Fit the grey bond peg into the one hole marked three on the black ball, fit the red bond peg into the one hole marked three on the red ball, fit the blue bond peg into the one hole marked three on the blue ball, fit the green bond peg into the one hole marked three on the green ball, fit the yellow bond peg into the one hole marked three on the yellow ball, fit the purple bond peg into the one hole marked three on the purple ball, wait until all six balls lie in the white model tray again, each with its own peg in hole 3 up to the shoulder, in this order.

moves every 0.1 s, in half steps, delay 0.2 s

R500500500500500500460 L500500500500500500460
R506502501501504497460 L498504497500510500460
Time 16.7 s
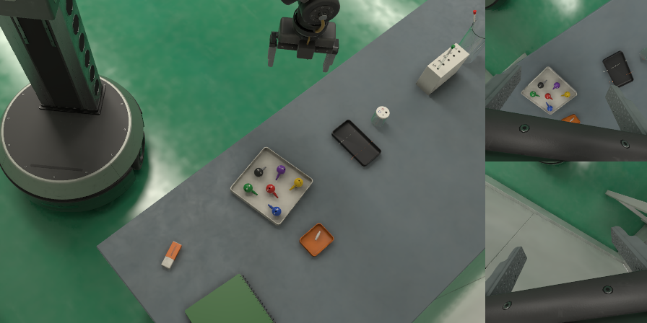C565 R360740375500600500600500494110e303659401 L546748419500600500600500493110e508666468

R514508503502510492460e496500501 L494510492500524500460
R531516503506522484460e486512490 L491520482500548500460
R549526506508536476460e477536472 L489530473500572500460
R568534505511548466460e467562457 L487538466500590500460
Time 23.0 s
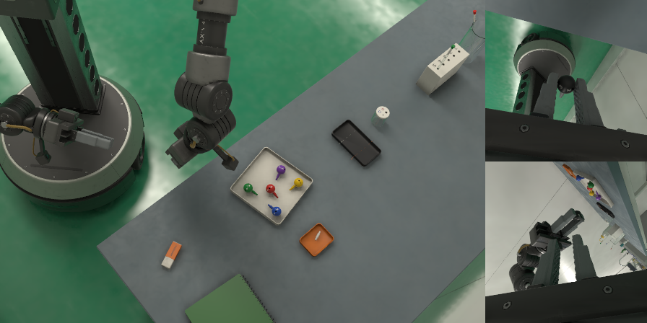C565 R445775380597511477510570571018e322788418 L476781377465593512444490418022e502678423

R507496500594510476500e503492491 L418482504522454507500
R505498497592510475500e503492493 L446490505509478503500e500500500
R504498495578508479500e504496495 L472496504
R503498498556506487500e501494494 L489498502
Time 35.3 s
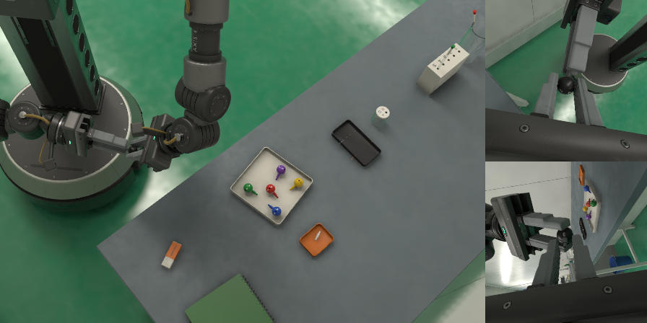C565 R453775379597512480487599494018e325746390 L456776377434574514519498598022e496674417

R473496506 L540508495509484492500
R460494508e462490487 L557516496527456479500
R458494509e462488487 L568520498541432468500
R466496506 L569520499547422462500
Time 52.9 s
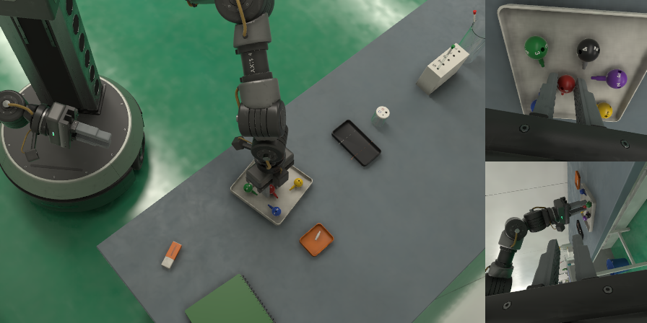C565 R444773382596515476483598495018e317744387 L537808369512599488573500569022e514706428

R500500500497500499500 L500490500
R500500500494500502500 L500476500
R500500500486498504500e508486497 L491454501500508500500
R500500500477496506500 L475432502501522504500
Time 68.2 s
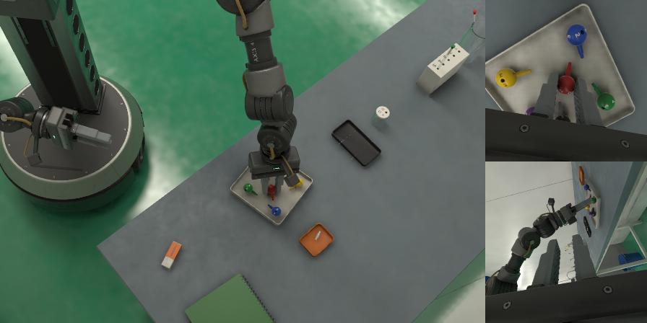C565 R444774381597510477491600502018e313774401 L537808369505597475402500481022e513699430

hold
hold
L498504501500500500514
L498504501500500500508
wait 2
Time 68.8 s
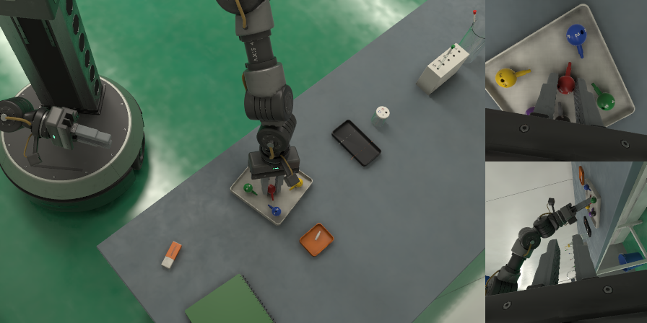C565 R444774382597510477491600502018e313774401 L537808369505596474402500481022e513699430

L500498500
L499488503
L499476503
L500458500499494503500
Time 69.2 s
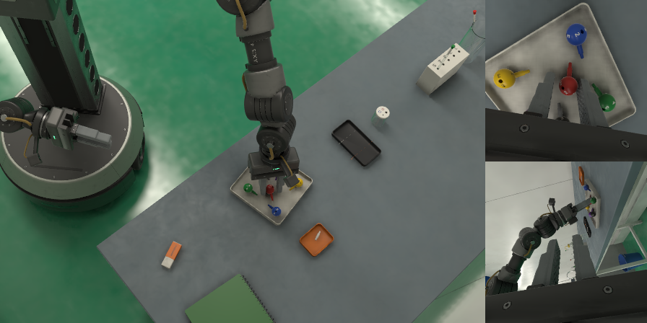C565 R444774381597510477491600502018e313774401 L537809369505597474402500481030e513699430

L502446492496484505500
L506456469488458515500
L512476449483436521500
L514492450484440520500
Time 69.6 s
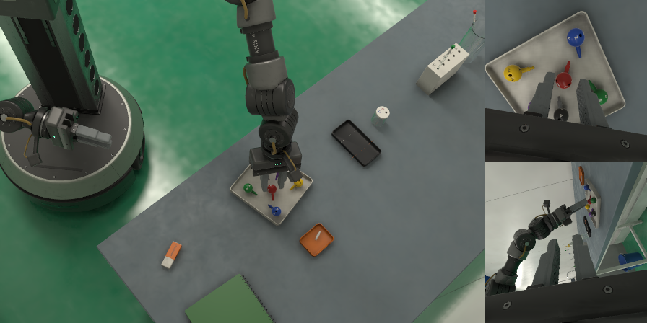C565 R444774381597510478491600502018e313774401 L537801368505596473403498477030e513695433

L511498462488458515500
L506498479494478509500
hold
L498498501
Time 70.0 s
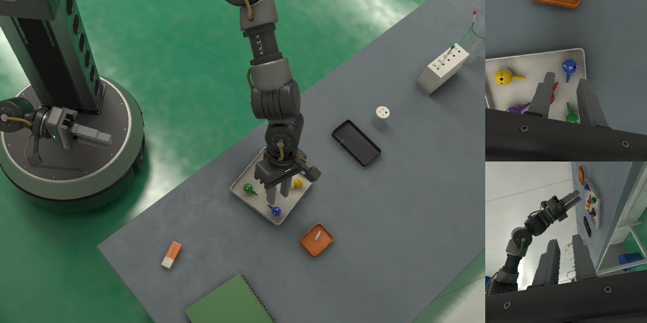C565 R444774381597510477491600502018e313774401 L540798359504594465419483443030e514699433

hold
hold
L501516494500500500497
L499530488
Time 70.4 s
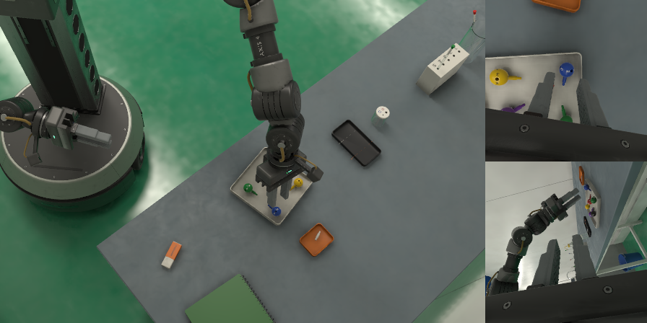C565 R444774382597510477491600502018e313774401 L540798359504593465422481441030e514700433

L498538487
L500536486
L499530488
L500522493
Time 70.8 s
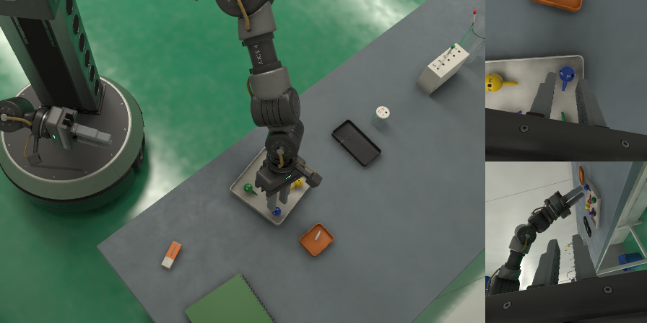C565 R444774381597510477491600502018e313774401 L540803357504594465422481441027e513702429

L501510497
L499502498
L499498498
hold
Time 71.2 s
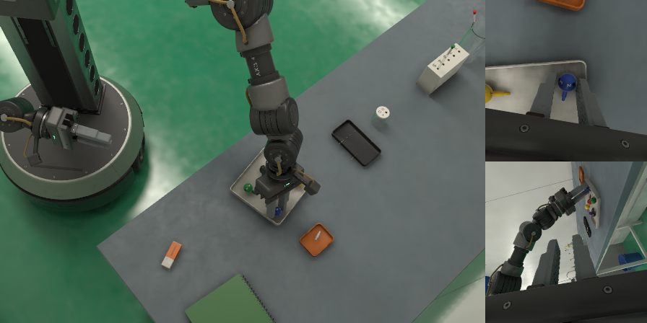C565 R444774381597510477491600502018e313774401 L540808355504594465422481441027e512705426

hold
L500500500499500498473
hold
hold
hold
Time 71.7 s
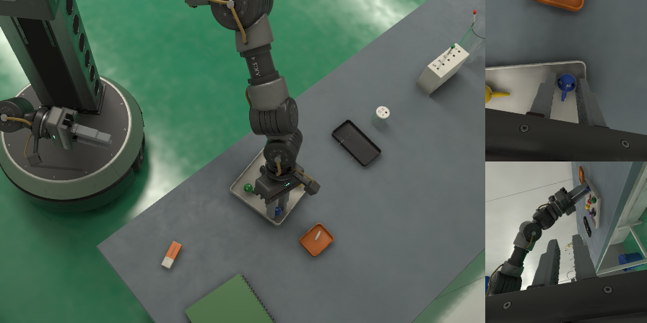C565 R444774381597510477491600502018e313774401 L540808355504593464422481441027e512705426

hold
hold
R498500501504500499500 L500490500
R500500500511502498500 L500476500
R502498499523502494500 L491454504501498502500
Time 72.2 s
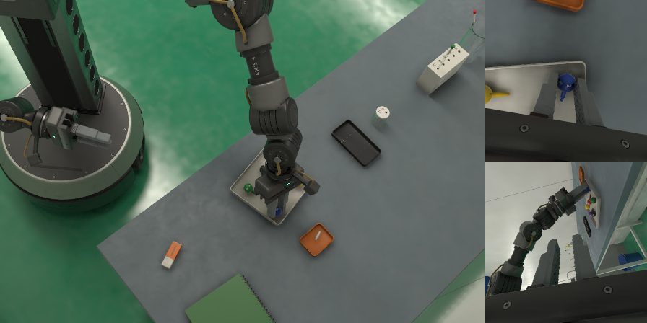C565 R444774381597510478491600503018e313774401 L540807355504593464422481441022e512705426

R502498499537504490500 L474430508505494504500
R502498499552506487500e507518517 L445426515509488506500
R502500499562508485500 L407440526517480511500e496450519
R502498496564508484500 L379460535521474513500
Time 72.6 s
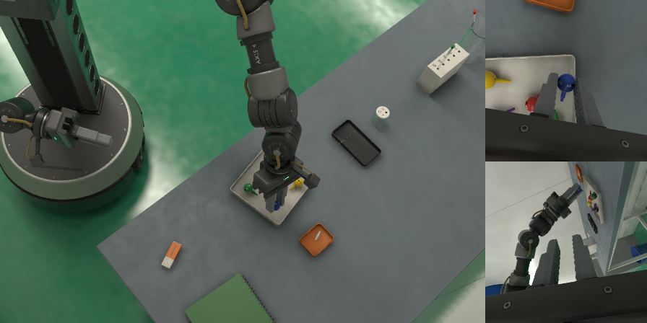C565 R444774381597510477495597522018e314775403 L537797356504594466424481438022e513700429

R503500498567508484500 L369468537522472514500
R503498498567506484500 L367470538523472516500
R503498498568506483500 L365470539524472515500
R503498498565508483500 L364468538524472515500
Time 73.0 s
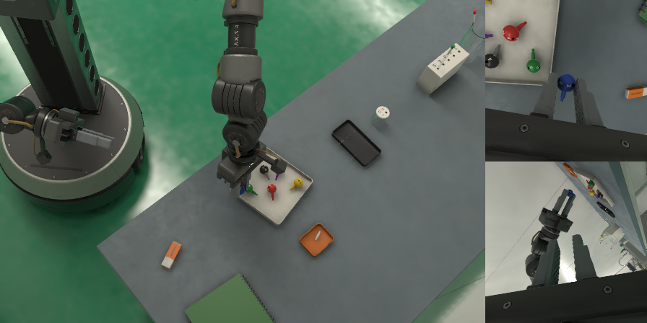C565 R445774381597510477507577563018e316781408 L513789362501597478437483424022e512691432

R503498498565508483500 L364468538523472516500
R503498498567508484500 L364468538523472516500
R505500497567508484500e519512521 L365468539523472516500
R505500497564508484500e510502508 L371472538522474514500
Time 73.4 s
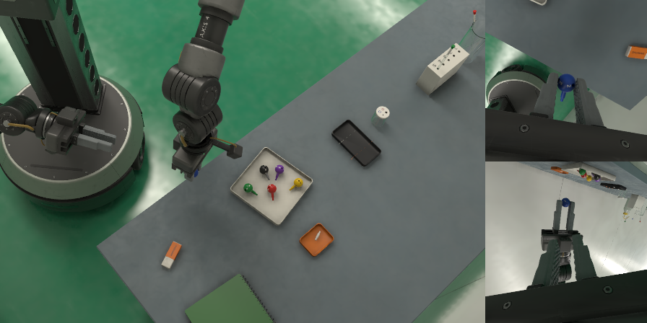C565 R446774380597510477518539590018e320786414 L486783369493599492455490411022e507683428

R503500498558506486500e506500501 L382476533518480512500
R501498497545504489500e501498497 L406482524511486509500
R502500499531504492500e499496496 L439490517
R502500499517502496500 L468496509
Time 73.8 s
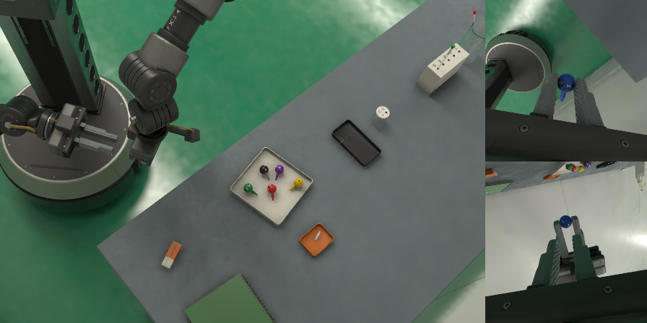C565 R447774380597510476524495597018e323787416 L462777376485599503470498405022e501678422

R501500502
L496500501
R498500501500500500500
hold
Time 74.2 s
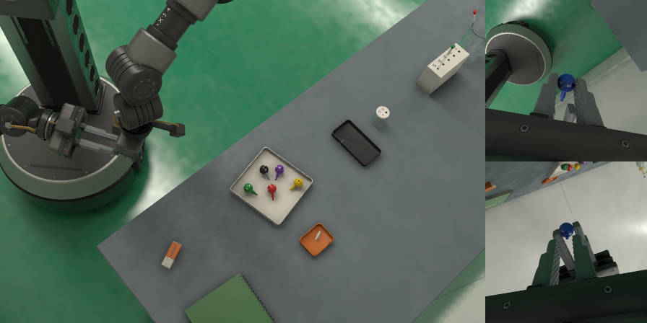C565 R447774379597511476525484595018e323786416 L456776377484599504472499404022e499677420

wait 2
Re495492489
Re487480473
R500498500e481470460
Re481464457
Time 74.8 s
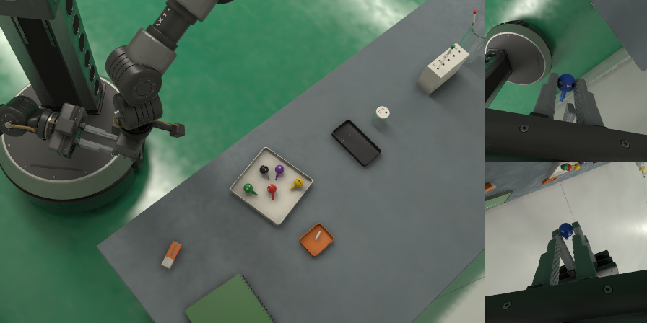C565 R447774380597511476525484595018e321785414 L456776377484599504472499404022e499677420

R502500499e486464461
R509500496501502502500e499472474
R517500496501504502500e514480486
R522498497
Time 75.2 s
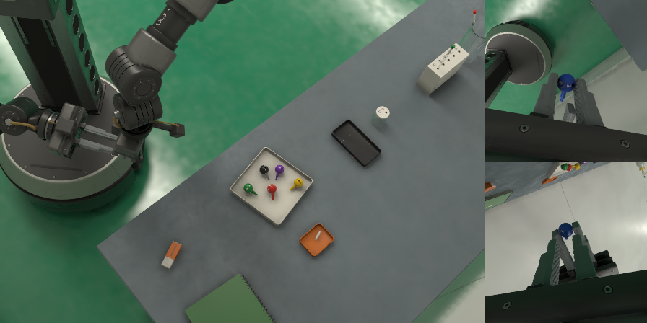C565 R447774379597511476525484595018e319779407 L456776377484599504472499404022e499677420

R523500494498502501500
R520502494
R514502496
R506502498
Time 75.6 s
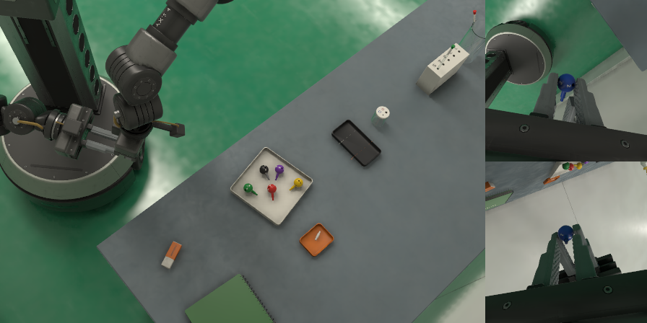C565 R451774378596512474527484595018e322776406 L456776377484599504472499404022e499677420

hold
hold
R498498501500500500482
hold
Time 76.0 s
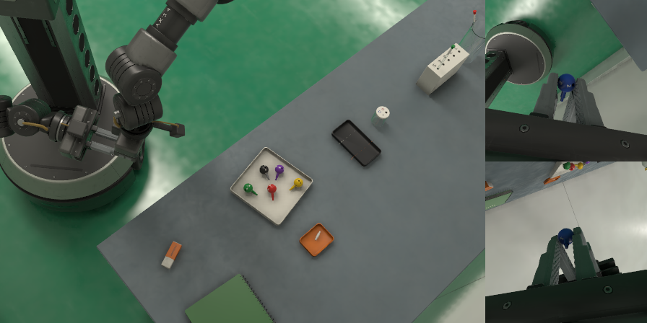C565 R453774378596512474527485595018e324776406 L456776377484599504472499404022e499677420

R500500500
R500500500
hold
hold
hold
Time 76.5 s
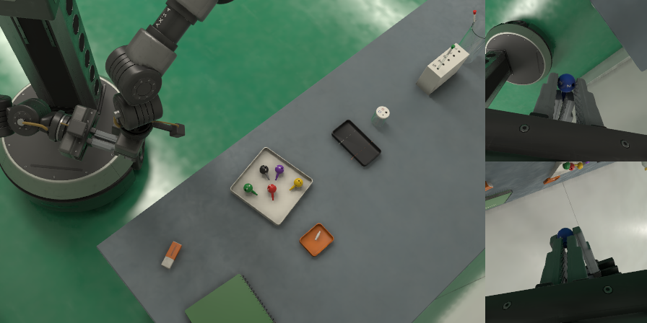C565 R453774378596512474527484595005e324776406 L456777377484599504472499404022e499677420

hold
L498500501500500500515
L498500501500500500513
hold
L500498500
R500500500494500502500 L500498500501500502500
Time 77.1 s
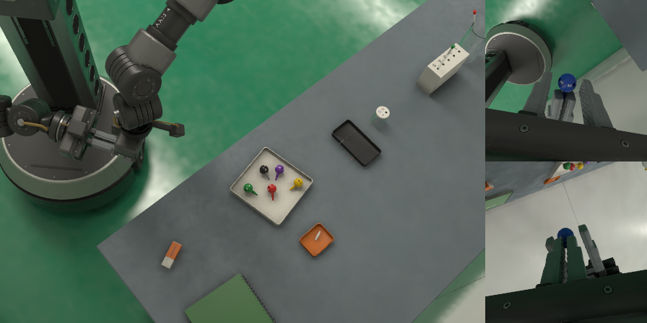C565 R453774378596512474527484595005e324776406 L456777377484599504472499404035e499677420

R500500500478498507500 L500500500502500506500
R501500502456494513500 L500502500503500512500
R501500504430490521500 L498502501507500522500
R501500504408488525500e492450462 L500500500509500528500
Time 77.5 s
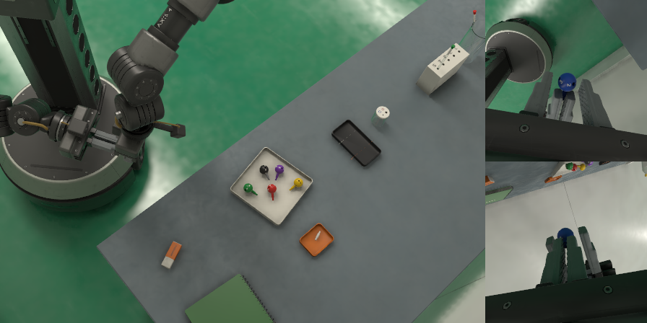C565 R453774378596512474527495596005e324775405 L456776377481598505472499404035e499677420

R499500503401488528500 L500500500509498532500
R499502503401488528500 L498500501511498534500
R499502503401488528500e502442467 L498502501511498534500
R499502503401486528500 L498500501511498534500
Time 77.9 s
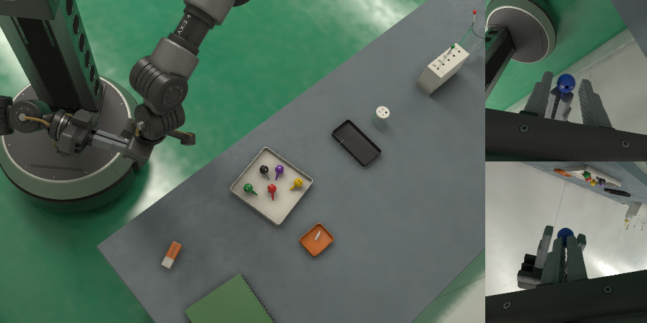C565 R453774379596512474515557581005e323766399 L456777377462592510473499404035e504683423

R500502500401486528500 L500498500509498532500
R501502502411488526500 L500498500507500529500
R500502500428492519500e514454486 L500498500506500523500
R497500499451496513500 L498498501504500514500
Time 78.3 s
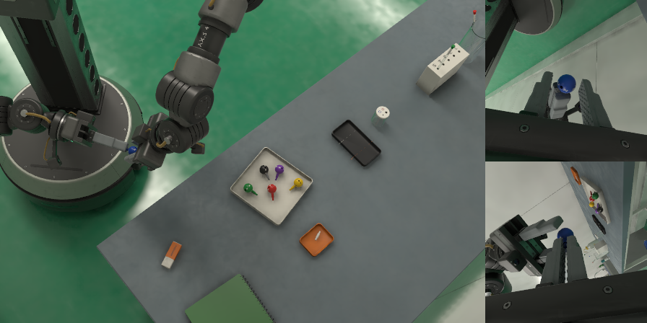C565 R453775379596512475493598519005e325752392 L456777377440579516474500403035e509691426

R497500499476498507500
hold
hold
hold
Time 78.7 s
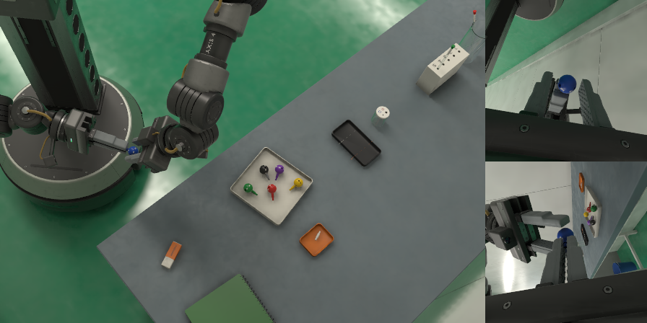C565 R453775379596512474486599496005e326748391 L456776377435574517474500403035e509693425

L500500500500500500465
hold
hold
hold
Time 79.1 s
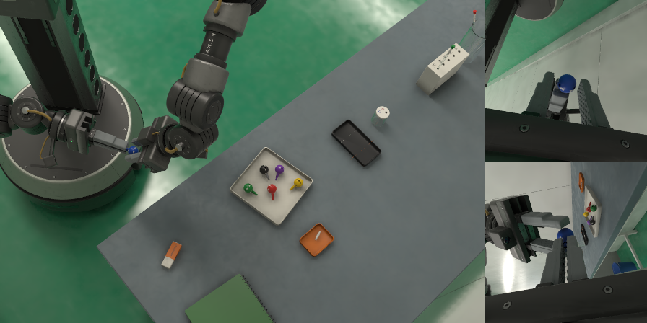C565 R453775379596512474487599496005e326748391 L456776377435574517474500403025e509693425

hold
R494498502
R488498503
R477496506
R471496507
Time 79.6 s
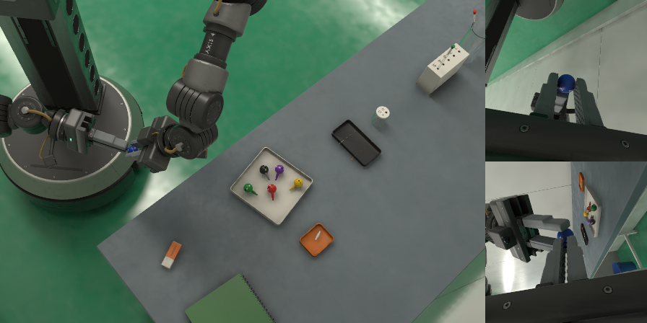C565 R453775379596512474487599496005e325748390 L455776377435574518474500404022e509693425

R471496507
R478498507 L500500500498500501500
R486498504 L500500500488512503500
L500500500476528507500
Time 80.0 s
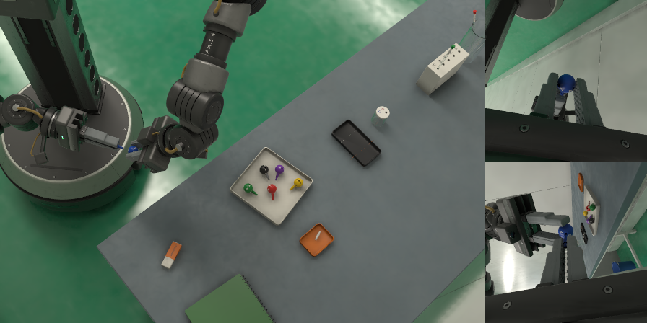C565 R448774380596512474487599496005e321748389 L456776377435574517474500403022e509693425

L500500500456552513500
L498500501439570517500
L500500500428580519500
L500500500428582519500
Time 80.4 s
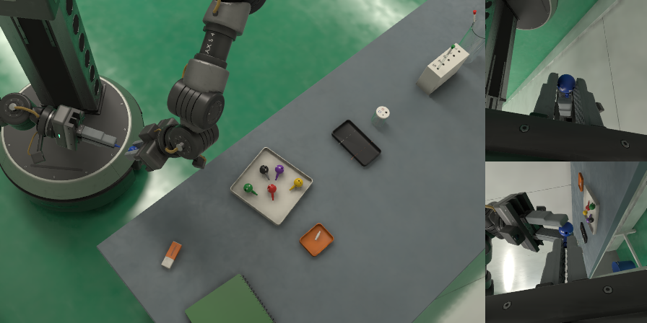C565 R447774381596512474487599496005e320747389 L456777377435574517451477416022e509692425

L500500500427584520500
L500500500427584520500e492486496
L500500500427584520500
L501500502428584519500
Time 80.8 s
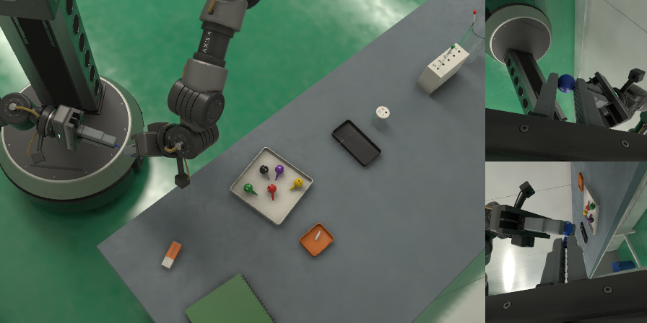C565 R447774381596512474487599496005e320747389 L456777377435574517424439477022e507688424

L498498501427584520500
R502500499 L498498501427582520500
R504500499 L500500500428582519500
R507500500 L500500500428584519500
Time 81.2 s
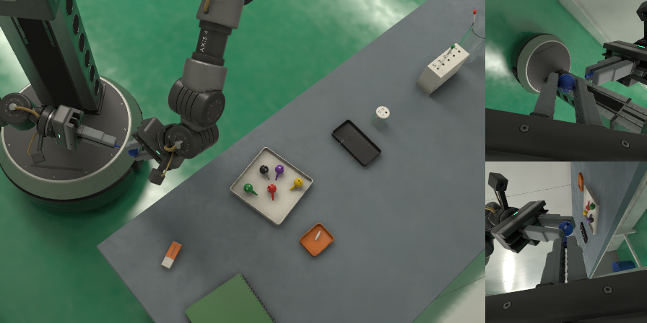C565 R447774381596512474487599496005e320748389 L456777377435574517442437552022e505684423

R507500500 L500500500427586520500
R506502498 L500500500428584519500
R505502497 L500500500439570517500
R503500498 L500500500456552513500
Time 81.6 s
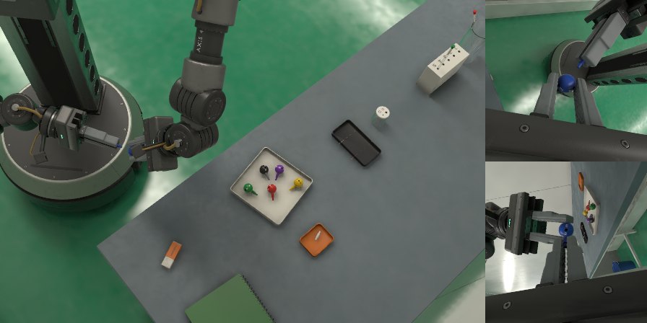C565 R448774380596512474487599496005e321748389 L456777377436575517494473596022e501680421

L500500500474530508500
L500500500
hold
hold
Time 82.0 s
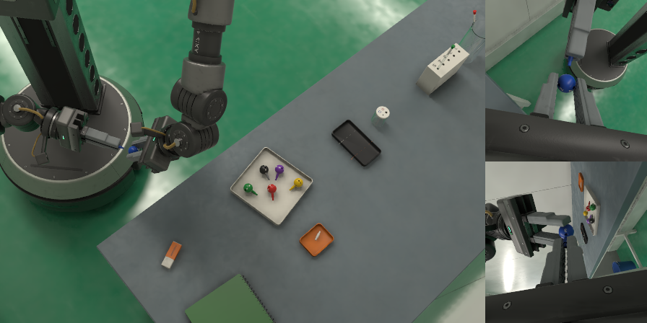C565 R449775380596512474487599496005e322748389 L456777377436575517526501596022e499678419

hold
R503500501
R507502500
R509502499
R511502498
R512500497
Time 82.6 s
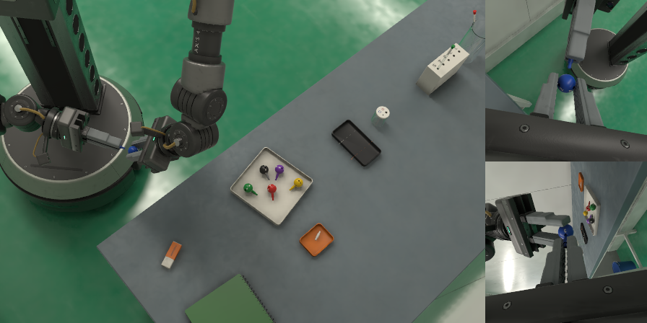C565 R450775380596512474487599496005e323748390 L456777377436575517526501596022e499678419

R512500497
R509500496
R508500497
hold
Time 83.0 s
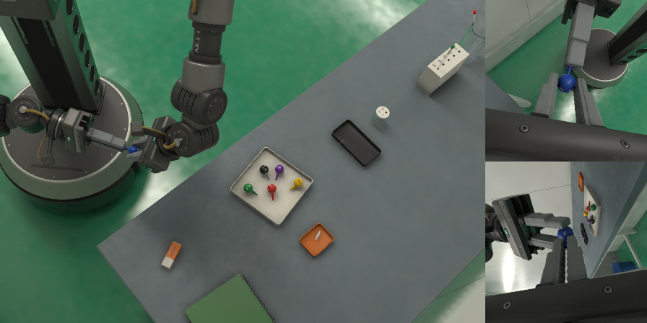C565 R452775379596512474487599496005e325748390 L456777377436575517526501597022e499678419

hold
hold
R508500497
R512502497
R517502496
